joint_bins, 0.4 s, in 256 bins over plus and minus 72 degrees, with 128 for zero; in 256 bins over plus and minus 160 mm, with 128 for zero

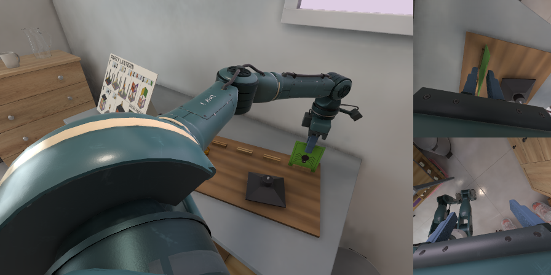R joints 170 83 -132 125 -59 115 -134, 270 -353 1143, 0 0 -100, 0 -100 0, 110. L joints 88 40 -96 49 93 -84 -42, 596 387 909, -1 1 -100, -78 -63 0, 20. Torso joints 388. Base. Head 64 37. Camera 68 78 1331, 35 72 -60, 90 -44 0

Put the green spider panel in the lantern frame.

128 128 128 128 128 128 128 255 128 128 128 128 128 128 128 0 128 128 128 128 128 128
